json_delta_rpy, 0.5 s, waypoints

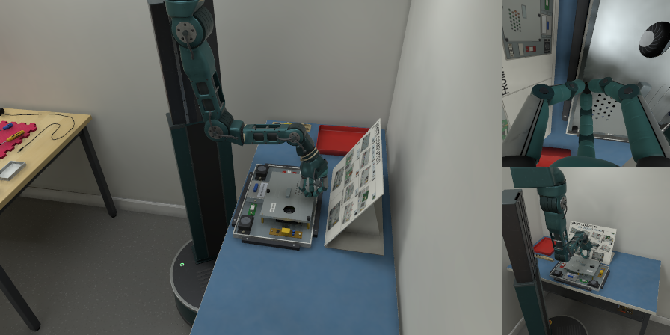R 286 318 78, 0 0 -100, -74 -67 0, 8, tips 0 -11 151, 11 6 151, -11 6 151. Base. Camera 1258 -176 1043, -76 21 -62, 30 95 -5

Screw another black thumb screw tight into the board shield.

{"arm": {"position": {"x": -0.1, "y": -0.2, "z": 2.3}, "rotation": {"roll": -0.2, "pitch": 0.1, "yaw": 0.0}, "grip": 0.00, "thumb": {"thumb_x": 0.0, "thumb_y": 7.0, "thumb_z": -3.5}, "index": {"index_x": -8.9, "index_y": -5.4, "index_z": -5.2}, "middle": {"middle_x": 8.9, "middle_y": -5.4, "middle_z": -5.0}}}
